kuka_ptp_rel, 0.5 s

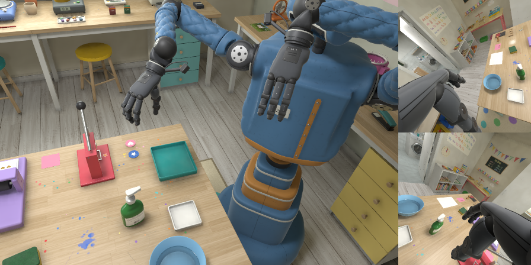R joints 38 110 -25 129 75 -53 60, 440 -442 337, 16 6 -98, 95 -28 14, 72, tips 17 4 124, 28 91 125, 6 95 125, -17 92 121. L joints 145 3 -91 86 -78 91 -97, 426 -72 520, 0 0 -100, -100 0 0, 96, tips 17 13 122, 29 -106 123, 6 -107 125, -18 -107 121. Torso joints 341. Camera 1054 -19 938, -69 -26 -67, -41 91 6

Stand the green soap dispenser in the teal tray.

R: PTP_REL {A1 -1.30, A2 -9.89, A3 -12.01, A4 4.48, A5 -34.52, A6 -5.98, A7 36.45}
R: GRIP(64.3)
R: SET_thumb({thumb_x -0.1, thumb_y 10.0, thumb_z 0.6})
R: SET_index({index_x -0.3, index_y -3.1, index_z 0.5})
R: SET_middle({middle_x 0.0, middle_y -2.7, middle_z 0.0})
R: SET_ring({ring_x 0.1, ring_y -1.6, ring_z 0.0})
